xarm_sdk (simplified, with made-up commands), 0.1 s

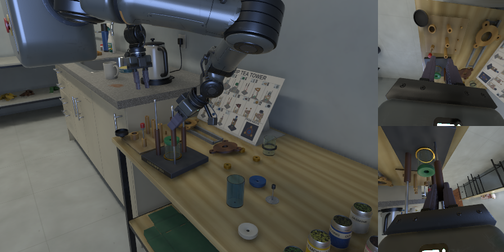R 323 -85 940, -32 59 -75, -88 -47 1, 17. L 352 220 1007, -1 -17 -99, 100 -8 0, 28. Base. Camera -133 -895 1312, 50 78 -38, 84 -55 -2
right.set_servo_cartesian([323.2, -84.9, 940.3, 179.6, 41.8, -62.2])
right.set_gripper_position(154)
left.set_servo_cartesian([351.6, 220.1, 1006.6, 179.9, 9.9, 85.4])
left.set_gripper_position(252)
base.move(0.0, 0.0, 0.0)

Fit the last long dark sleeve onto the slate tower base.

right.set_servo_cartesian([323.3, -84.8, 907.4, 179.8, 41.6, -62.2])
right.set_gripper_position(90)
left.set_servo_cartesian([351.5, 220.2, 1006.6, 179.9, 9.9, 85.4])
base.move(-0.1, -0.2, 0.0)
